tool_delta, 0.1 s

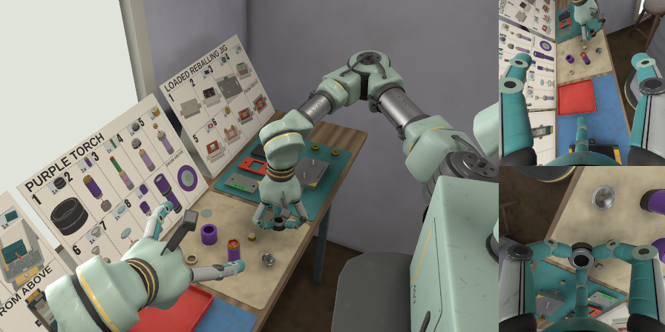R 59 735 736, 0 100 0, -90 0 43, 32, tips 0 -24 133, 19 13 131, -21 12 132. L -102 512 442, 24 60 77, 96 -5 -26, 142, tips 0 82 147, 71 -41 147, -71 -41 147. Camera 794, -1 61 79, 100 1 0

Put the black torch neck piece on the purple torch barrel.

R533522463500500466485t500512493i487491490m516492490 L500500500
